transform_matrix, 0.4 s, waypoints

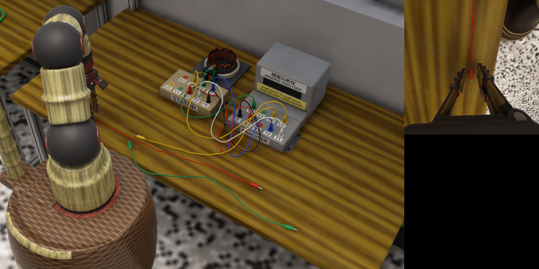R 467 409 48, 0 -1 -100, -99 -11 1, 28. Base. Camera -552 -735 1511, 57 37 -73, 55 -84 1
matrix: 0.114 -0.994 -0.005 0.467 -0.993 -0.114 -0.009 0.409 0.008 0.006 -1.000 0.048; gripper: 0.028
base: 0.000 0.000 0.000

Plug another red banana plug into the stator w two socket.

matrix: 0.114 -0.994 -0.006 0.467 -0.993 -0.114 -0.010 0.419 0.009 0.007 -1.000 0.034; gripper: 0.020
